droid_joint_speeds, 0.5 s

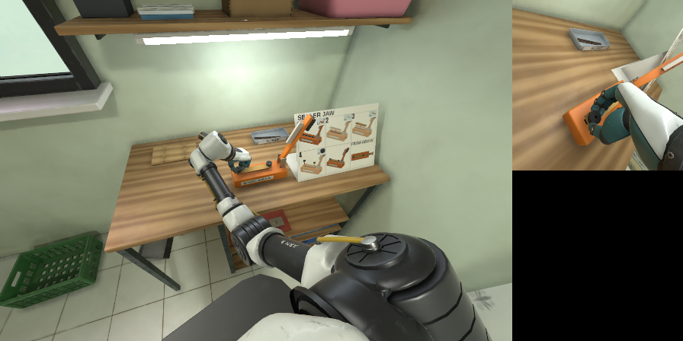R joints 37 -4 72 -40 -97 71, 560 -297 884, 1 1 -100, 21 -98 -1, 19, tips 14 29 123, 24 64 125, 6 63 125, -10 42 56, -22 42 51. Torso joints 349. Base. Head -34 45. Camera 76 -48 1450, 56 -39 -73, -56 -83 2

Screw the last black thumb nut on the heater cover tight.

[0.32, 0.02, -0.57, 0.07, -0.35, 0.87, 0.96, 0.000, 0.000, 0.000, 0.000, 0.000, 0.000, 0.000, 0.000, 0.000, 0.000, 0.000, 0.000, 0.000, 0.000, 0.000, 0.000, 0.000, 0.000, 0.000, 0.00, 0.00]
